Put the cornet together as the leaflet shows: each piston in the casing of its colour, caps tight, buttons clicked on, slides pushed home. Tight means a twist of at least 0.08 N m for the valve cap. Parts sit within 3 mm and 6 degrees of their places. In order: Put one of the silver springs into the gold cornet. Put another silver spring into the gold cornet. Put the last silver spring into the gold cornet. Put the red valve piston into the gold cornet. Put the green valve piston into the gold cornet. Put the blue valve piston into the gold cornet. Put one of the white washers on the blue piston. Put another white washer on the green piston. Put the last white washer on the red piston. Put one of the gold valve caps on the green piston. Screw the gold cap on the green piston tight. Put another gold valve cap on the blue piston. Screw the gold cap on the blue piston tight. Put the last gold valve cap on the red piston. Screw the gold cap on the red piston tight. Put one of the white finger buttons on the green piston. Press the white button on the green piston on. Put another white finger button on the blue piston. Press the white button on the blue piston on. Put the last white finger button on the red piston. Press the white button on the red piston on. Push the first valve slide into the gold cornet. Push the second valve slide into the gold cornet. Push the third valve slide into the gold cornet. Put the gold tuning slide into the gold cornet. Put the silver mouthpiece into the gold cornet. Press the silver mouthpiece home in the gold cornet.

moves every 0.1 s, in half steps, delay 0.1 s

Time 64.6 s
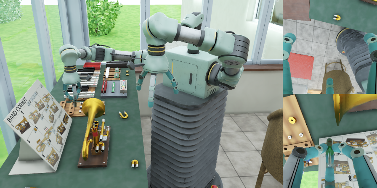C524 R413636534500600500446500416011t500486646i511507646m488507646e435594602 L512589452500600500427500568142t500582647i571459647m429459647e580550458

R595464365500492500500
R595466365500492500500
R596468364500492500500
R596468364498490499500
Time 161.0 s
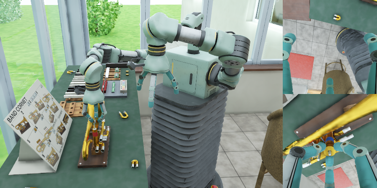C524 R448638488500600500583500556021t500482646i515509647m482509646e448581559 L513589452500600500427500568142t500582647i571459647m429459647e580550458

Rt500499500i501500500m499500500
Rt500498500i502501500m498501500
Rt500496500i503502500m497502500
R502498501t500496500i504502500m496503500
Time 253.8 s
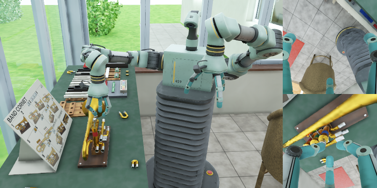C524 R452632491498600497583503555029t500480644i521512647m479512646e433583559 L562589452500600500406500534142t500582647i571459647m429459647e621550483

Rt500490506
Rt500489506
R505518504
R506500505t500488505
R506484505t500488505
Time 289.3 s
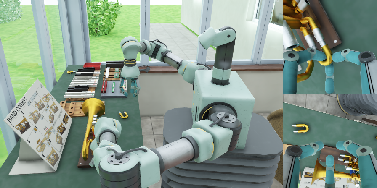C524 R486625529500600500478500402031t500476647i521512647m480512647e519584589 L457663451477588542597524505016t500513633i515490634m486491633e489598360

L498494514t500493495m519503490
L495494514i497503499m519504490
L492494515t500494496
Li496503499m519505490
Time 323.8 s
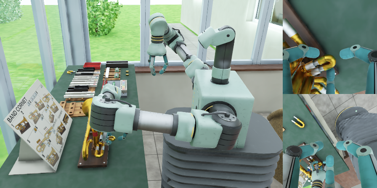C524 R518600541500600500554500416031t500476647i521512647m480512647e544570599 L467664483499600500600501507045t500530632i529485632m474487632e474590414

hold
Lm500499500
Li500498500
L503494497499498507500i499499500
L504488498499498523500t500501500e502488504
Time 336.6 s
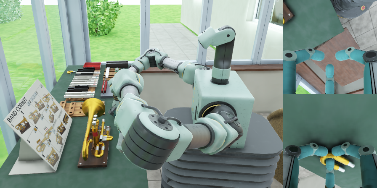C524 R473679557511598518450490586013t500486632i512506632m486508632e517596589 L490625420500600501600500507026t500521633i518490633m482490633e506567351

R501460498500510503500t500502498i496500498
R500432494499532504500
R499412492498558509500m505496497
R496396489498578511500
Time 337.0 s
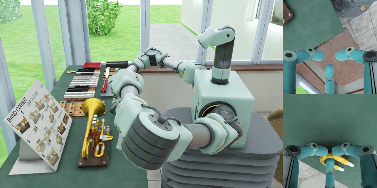C524 R473674557511598517456489589013t500486632i512506632m486508632e518593590 L490625420500600501600500507026t500521633i518490633m482490633e506567351

R495390488497590513500t500503499
R495386488497594513500t500503498i496500498m506496496
R496386486497596513500
R496388486497596513500
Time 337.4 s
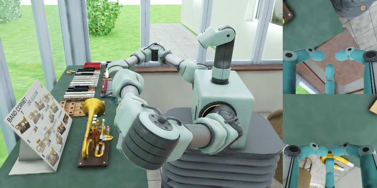C524 R472657555510599510502490599013t500486632i512506632m486508633e521587591 L490625420500600501600500507026t500521633i518490633m482490633e506567351

R498394485497596513500
R496404483497596513500
R495416482498596514500
R493434481498596514500
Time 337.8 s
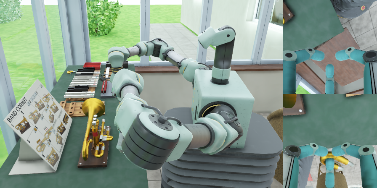C524 R471640552506600503555494583013t500486632i512506632m486508632e524582592 L490625420500600501600500507026t500521633i518490633m482490633e506567351

R491448476497596513500
R491466474495596509500
R488482471492596506500
R488502468490596502500
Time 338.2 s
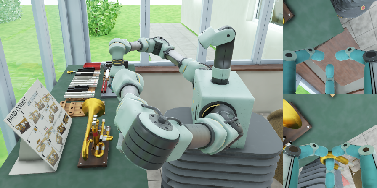C524 R469630548499600500591500542013t500486632i512506632m486508632e524580592 L490625420500600501600500507026t500521633i518490633m482490633e506567351

R485520466487596499500
R483540461486596498500
R483558459483596498500i496501498
R482576457483596498500
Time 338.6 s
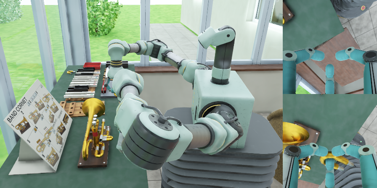C524 R466633543498600495599502489013t500487632i512506632m486508632e521585591 L490625420500600501600500507026t500521633i518490633m482490633e506567351

R483588456484596500500e481572494
R482594454484596500500e481578491 Le499506502
R482596454484596500500
R482592454483594498500
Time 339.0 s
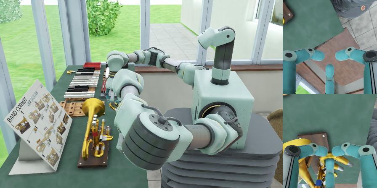C524 R463647535493599488579498439013t500487632i512506632m486508633e518597590 L490625420500600501600500507026t500521633i518490633m482490633e506568351

R480586459486588498500
R475568468489566498500
R470548476494540500500
R478526486
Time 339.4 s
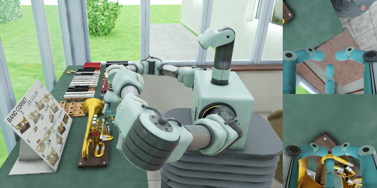C524 R459662528488598485540491409013t500487632i512506632m486508633e515610588 L490625420500600501600500507026t500521633i518490633m482490633e506568351

hold
R498502499
L503498500
hold
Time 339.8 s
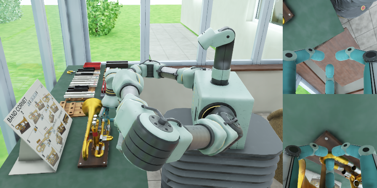C524 R456665527486598485533490406013t500487632i512506632m486508633e513613586 L490625419500600501600500507026t500521633i518490633m482490633e506568351

hold
hold
R503498500498500499500
R502496501
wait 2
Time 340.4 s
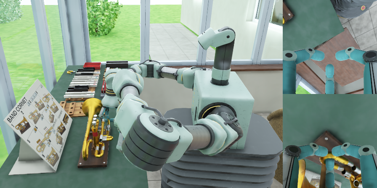C524 R456665527486598485533490406013t500487632i512506632m486508633e513613586 L490625419500600501600500507026t500521633i518490633m482490633e506568351

R502498501
hold
Ri496502499m506495495
hold
R501498498499502502500
R503498497496504502500
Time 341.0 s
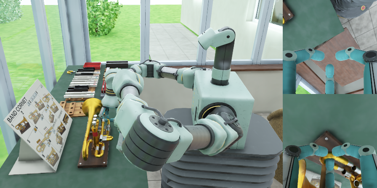C524 R456665527486598485533490406013t500487632i512507632m486508632e513613586 L490625419500600501600500507026t500521633i518490633m482490633e506568351

R502498494495504503500
R504498493493506502500
R504498490495504503500
R505496488
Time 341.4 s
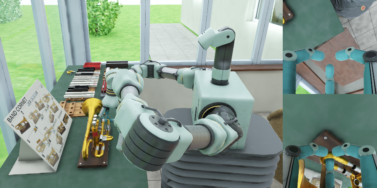C524 R456666526484597483531488406013t500487632i512507632m486508632e514614586 L490625419500600501600500507026t500521633i518490633m482490633e506568351

R503496487
R503496487
hold
R502498494
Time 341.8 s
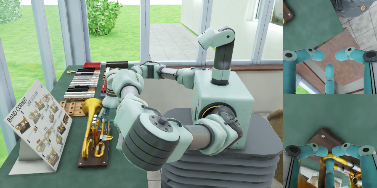C524 R456665524483597482530487406013t500487632i512507632m486508632e514614586 L490625419500600501600500507026t500521633i518490633m482490633e506568351

hold
hold
R502496494
R502496491
R502496489
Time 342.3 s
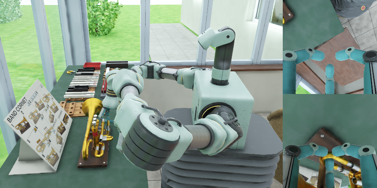C524 R456665524483597482530487405013t500486632i512507632m486507632e513614586 L490625420500600501600500507026t500521633i518490633m482490633e506568351

R503496487i496500498m507496496
R502496486t500504498m508496495
R502496486m508496495
R502496489500500500500
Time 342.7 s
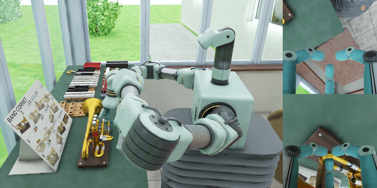C524 R456665522484597482530487405013t500486632i512506632m486507632e513614585 L490625420500600500600500507026t500521633i518490633m482490633e506568351

Ri495500498m507497496
R502496491
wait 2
Ri496501498
R502496491m506498497
R502496489i497501499
R502496483t500504498
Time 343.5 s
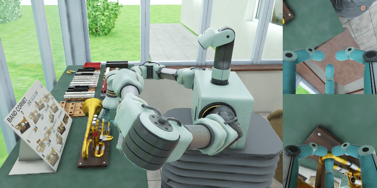C524 R456665522484597482529487405013t500486632i512506632m486506632e512614585 L490625420500600500600500507026t500521633i518490633m482490633e506568351

R502498480
R502498480
R502498480m505499498
R503498481
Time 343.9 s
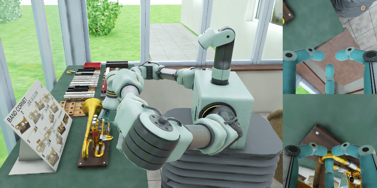C524 R456666520484597482529487405013t500485632i512506632m486506632e512615584 L490625420500600500600500507026t500521633i518490633m482490633e506568351

Ri498502499
hold
Rt500504498m504500498
R501496493
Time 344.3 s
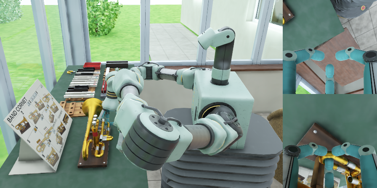C524 R456666519484597482529487405013t500485633i512506632m486506632e511615583 L490625420500600500600500507026t500521633i518490633m482490633e506568351

hold
R501496493t500504497i497501499m505499497
R501496490
R502496486i497500499
R502496483t500505497i496500498m506499497
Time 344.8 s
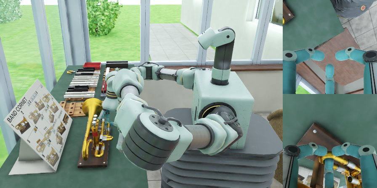C524 R456666519484597482529487405013t500485632i512506632m486506632e511615583 L490625420500600500600500507026t500521633i518490633m482490633e506568351

R502494480t500506496i495499497m507499496
R502494480t500507496i494499497
R502494480m508499496
R502494480t500508495
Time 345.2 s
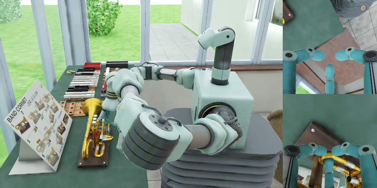C524 R456666517484597482529487405013t500485632i512505632m487506631e510615582 L490625420500600500600500507026t500521633i518490633m482490633e506568351

hold
hold
R502496491t500506496i496500498m506500497
R503498500t500502499i498500499m502500499
R502498501t500499500i501501500m499500500
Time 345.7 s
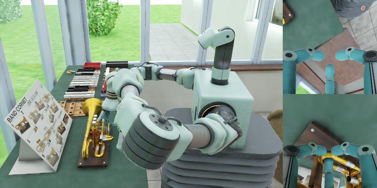C524 R457666517484597482529487405013t500484632i512505632m487505631e510615582 L490625420500600500600500507026t500521633i518490633m482490633e506568351

R502496501t500498500i502501500m498501500
R502492504t500497500i503502500m497502500
R501484511i503502500
R504472514t500498500
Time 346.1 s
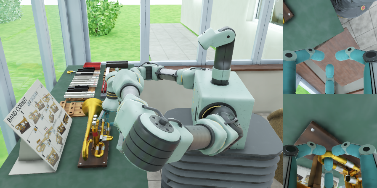C524 R457665517484597482530487405017t500481633i514506632m485506632e510615583 L490625419500600501600500507026t500521633i518490633m482490633e506568351

R507458517502498501500t500497500i504503500m497502500
R517452529504488501500i504504501m498503501
R527450548507474501500m498503501
R539454577511456502500
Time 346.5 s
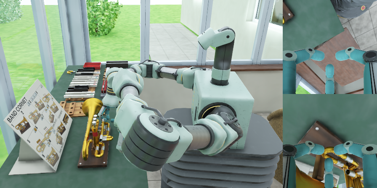C524 R457661519483597482531488406023t500479633i517508632m482508632e512611584 L490625419500600501600500507026t500521633i518490633m482490633e506568351

R549456602514438502500m499502500
R556456621519426503500
R559456629520420502500
R562456632521418503500
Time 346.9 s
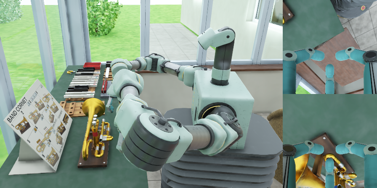C524 R464653535487598485558495419028t500478633i519510633m481511632e521604593 L490625419500600501600500507026t500521633i518490633m482490633e506568351

R564456631521416503500
R564456631521416503500
R564456631523416501500
R562456632523416501500
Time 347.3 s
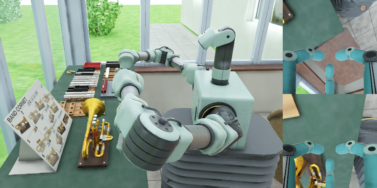C524 R475646557491599492589505454028t500478633i519510633m481511632e537597602 L490625420500600501600500507026t500521633i518490633m482490633e506568351

R562456629523418501500
R559460621520422502500
R552464607517430502500
R542470585514444502500
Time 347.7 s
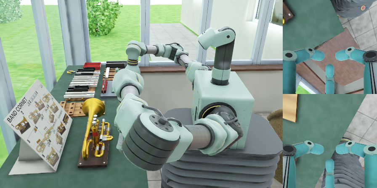C524 R485639579491600500600509500028t500478633i519510633m481511632e553593608 L490625420500600501600500507026t500521633i518490633m482490633e506568351

R531476562511458502500
R519486536508474499500
hold
hold
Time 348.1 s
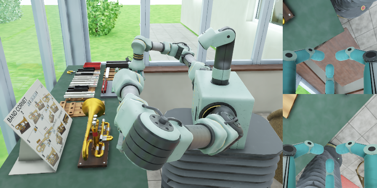C524 R490635592490599504596509528028t500478633i519510633m481511632e562594610 L490625420500600501600500507026t500521633i518490633m482490633e506568351

R501496498
hold
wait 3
R501494496
hold
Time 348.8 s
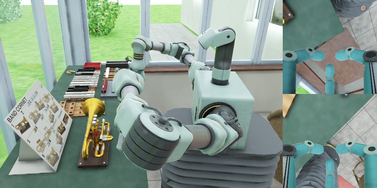C524 R491635592490599505595508529028t500478633i519510633m481511632e562594610 L490625420500600500600500507026t500521633i518490633m482490633e506568351

hold
hold
hold
B500498501
B499494504
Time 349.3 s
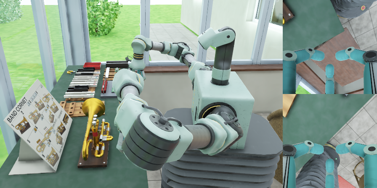C524 R491635592490599505595508529028t500478633i519510633m481511632e562593610 L490625420500600501600500507026t500521633i518490633m482490633e506568351

R503498500 B498487509
B497479514
B496472519
B495465523
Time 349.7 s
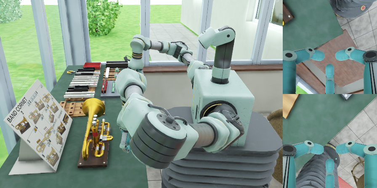C524 R488635595490599505594508532028t500478633i519510633m481511632e559593614 L493625422500600501600500510026t500521633i518490633m482490633e510568354

B494459528
B493453532
B493448535
B493443538
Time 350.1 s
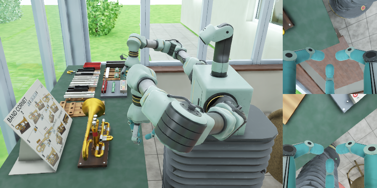C524 R482635604490599504591508540028t500478633i519510633m481511632e552594628 L501625433500600501598500518026t500521633i518490633m482490633e523568365

B493438541
B492435544
B492432546
B492430547
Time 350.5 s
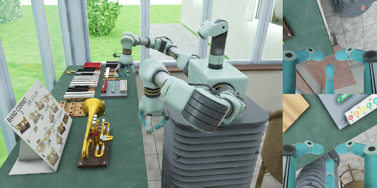C524 R471635617490599502586508551028t500478633i519510633m481511632e538593649 L511625450500600501595500530026t500521633i518490633m482490633e540568384

B491429548
B491428548
B491428548
B492429548
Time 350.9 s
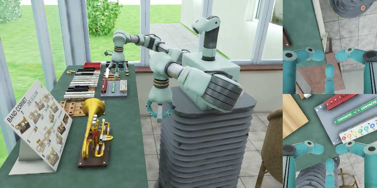C524 R457635630489599501578508562028t500478633i519510633m481511632e519593670 L520625470500600501590500543026t500521633i518490633m482490633e558568408

B492431547
B492433545
B492436543
B493440541
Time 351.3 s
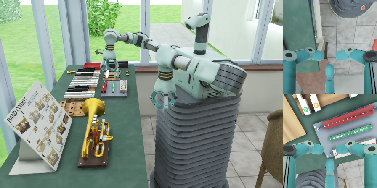C524 R441635641489599499569508572028t500478633i519510633m481511632e497593689 L525625490500600500584500555026t500521633i518490633m482490633e571568435

B493444537
B493449534
B494455530
B495461527
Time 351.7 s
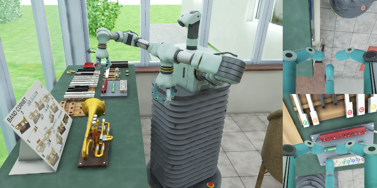C524 R428635647490599498561508579028t500478633i519510633m481511632e477593701 L527625507500600500577500564026t500521633i518490633m482490633e580568457

B496468522
B496475517
B497482512
B498488508
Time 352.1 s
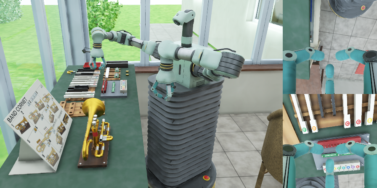C524 R420635650490599498556508583028t500478633i519510633m481511632e465593708 L528625516500600500573500568026t500521633i518490633m482490633e584568471

hold
B496496503
B491493507
B486487513
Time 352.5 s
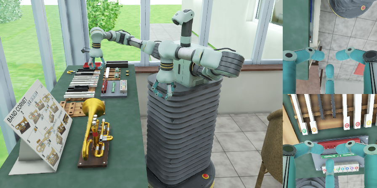C524 R419635650490599498554507584028t500478633i519510633m481511632e463593710 L529626517500600501572500569026t500521633i518490633m482490633e585568475

B480482518
B474477523
B469472528
B465467532
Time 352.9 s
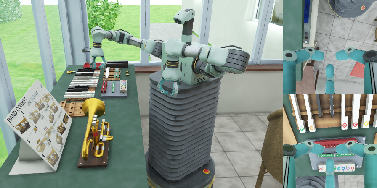C524 R420635654490599497550508586028t500478633i519510633m481511632e461594715 L537625527500600501568500573026t500521633i518490633m482490633e594568486

B461463536
B457460539
B454456542
B451453545
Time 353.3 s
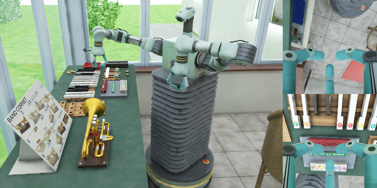C524 R421635660490599496540508591028t500478633i519510633m481511632e455594724 L551625547500600501560500580026t500521633i518490633m482490633e611568511

B449451547
B447450549
B446449550
B446448550
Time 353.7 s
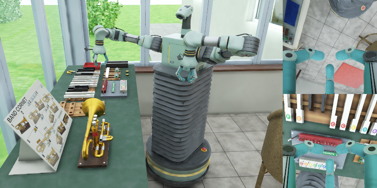C524 R421635669491599495527508596028t500478633i519510633m481511632e446594736 L566625575499600500548500588026t500521633i518490633m482490633e630568546

B447449549
B447449549
B448451548
B450453546
